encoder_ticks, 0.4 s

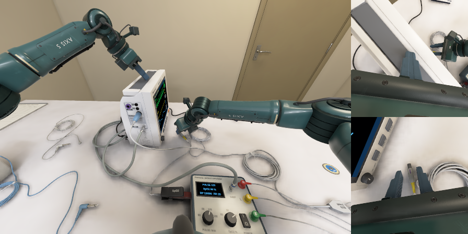R joints 94 22 -102 89 -105 53 39, 567 -4 36, 42 30 -85, 57 -82 0, 30. L joints 105 34 -78 67 -76 78 -19, 620 153 278, 37 -46 -81, -80 -59 -3, 0. Torso joints 226. Base. Camera 116 4 422, 82 4 -56, 5 -100 0
3118,2302,884,3066,848,2656,2497,30,3243,2439,1155,2806,1184,2940,1837,0,226,0,0,2048

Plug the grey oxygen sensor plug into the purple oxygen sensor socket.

3106,2300,878,3063,831,2649,2509,30,3232,2433,1145,2802,1183,2946,1835,0,225,0,0,2048
